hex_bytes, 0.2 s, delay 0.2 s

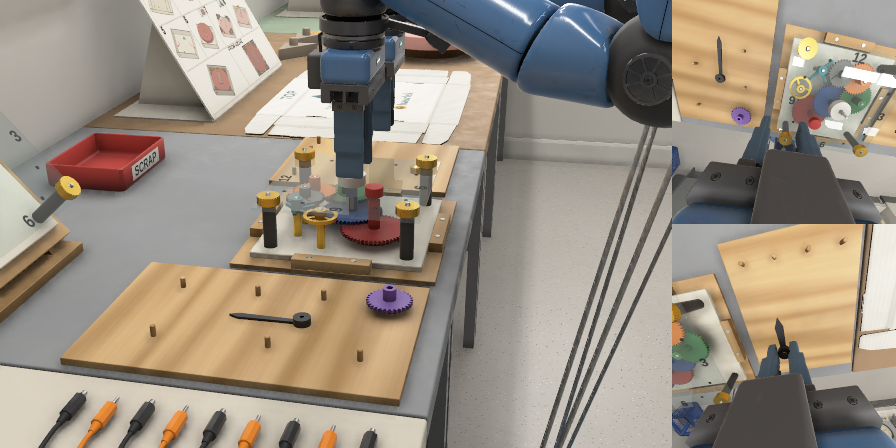R 60 355 1165, 0 100 -1, 22 0 97, 17. L 15 307 865, 0 100 -1, 22 1 97, 38. Base. Camera 440, -1 40 91, 100 1 0

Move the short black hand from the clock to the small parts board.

8057FA8E2800800800FFF7EB8A289E800800800991800800800
